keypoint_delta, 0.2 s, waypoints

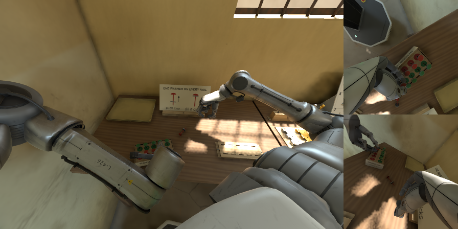R 176 469 481, -2 99 -11, -98 0 19, 5, tips 17 36 122, 19 66 124, 7 47 80, -11 44 71. L -48 473 305, -7 31 95, 3 -95 31, 6, tips 16 -36 134, 25 -60 135, 7 -57 135, -11 -47 60. Base. Head -34 43. Camera 1386, 0 68 73, 100 0 0

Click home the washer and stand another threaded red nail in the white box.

R500500500504500499496500501t500500500m500500500r500500500 L502488506499518496501525487t500501500i500498500m500499500r500501500 B500500500
